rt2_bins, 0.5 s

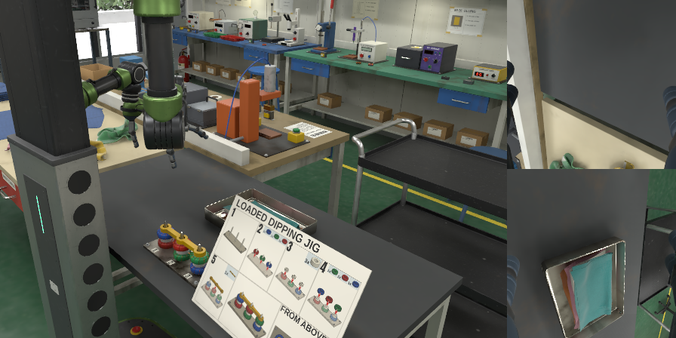R 353 10 223, 51 -6 -86, 85 -9 52, 126, tips 0 -75 145, 12 74 147, -12 74 147. L 378 259 223, 51 -6 -86, -85 9 -51, 126, tips 0 75 146, 12 -74 147, -12 -74 147. Base. Camera -624 -1131 814, 69 60 -41, 66 -75 2

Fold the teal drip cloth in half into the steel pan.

0 128 127 128 128 128 128 0 128 128 128 128 128 128 128 128 128 128 127 128 128 128 128 0 128 128 128 128 128 128 128 128 128 128 128 128
